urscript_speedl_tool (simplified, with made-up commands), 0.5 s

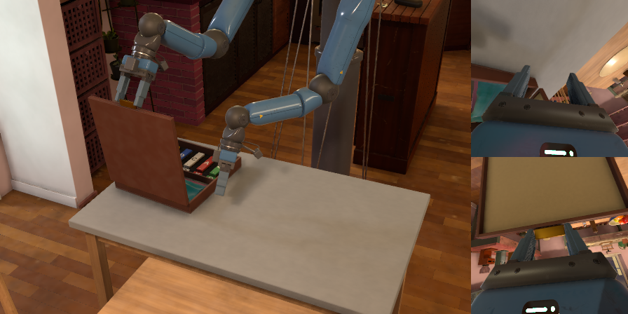R -321 713 1507, -31 80 -52, 86 0 -51, 58. L -68 1000 1470, -25 88 -40, -1 -42 -91, 74. Base. Camera 1875, -1 52 86, 100 2 0

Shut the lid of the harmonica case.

right: speedl(in_tool([0.176, 0.000, -0.122, 0.00, -0.06, 0.00]), a=5)
right: rq_move(125)
left: speedl(in_tool([0.000, 0.000, 0.000, 0.00, 0.00, 0.00]), a=5)
left: rq_move(55)
set_base([0.000, 0.000, 0.000])
